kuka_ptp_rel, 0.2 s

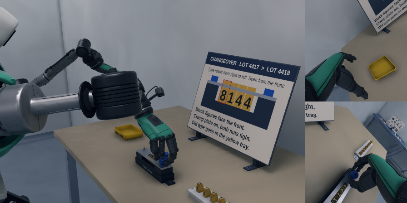R joints 110 41 -108 107 71 -104 139, 498 -204 66, 2 2 -100, 28 -96 -1, 30, tips 15 24 124, 24 69 125, 6 70 125, -10 40 66, -21 39 60. L joints 56 50 -28 113 49 -95 35, 541 251 157, 0 0 -100, -100 0 0, 96, tips 15 12 123, 23 -106 124, 6 -106 125, -10 -40 66, -21 -39 60. Torso joints 231. Base. Camera 12 -1055 511, 46 85 -27, 88 -48 -4

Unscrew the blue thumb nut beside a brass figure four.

R: PTP_REL {A1 4.41, A2 -7.59, A3 -7.48, A4 -12.36, A5 17.84, A6 -0.60, A7 18.64}
L: PTP_REL {A1 -0.14, A2 0.01, A3 -0.03, A4 -0.03, A5 -0.06, A6 0.12, A7 -0.01}
